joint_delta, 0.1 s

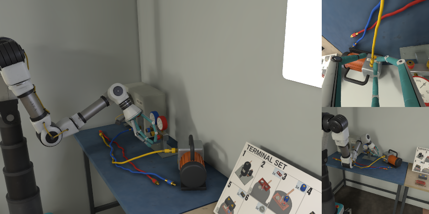R joints 13 0 -1 103 -26 -91 -41, 572 -377 145, 39 -42 -82, 79 60 7, 27, tips 0 -38 199, 9 5 200, -10 6 200. Torso joints 472. Base. Camera -146 -1714 815, 47 82 -31, 86 -51 -4

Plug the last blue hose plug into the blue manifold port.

R519530559424488536568499t500500500i500500500m500500500 B500500500
